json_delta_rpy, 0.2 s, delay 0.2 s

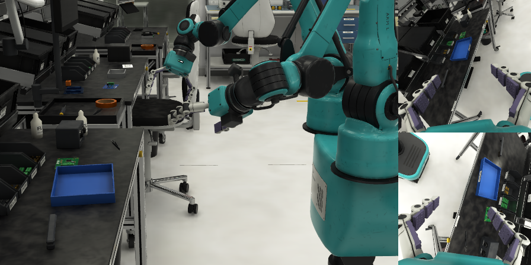R 523 -349 201, 30 49 -82, 91 11 40, 113. L 439 181 276, 56 -64 -53, -82 -48 -30, 116. Camera 450 1468 643, -2 -96 -29, -100 2 0

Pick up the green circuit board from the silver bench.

{"right": {"position": {"x": 32.9, "y": 0.3, "z": -13.9}, "rotation": {"roll": -4.9, "pitch": -2.4, "yaw": 6.8}}}
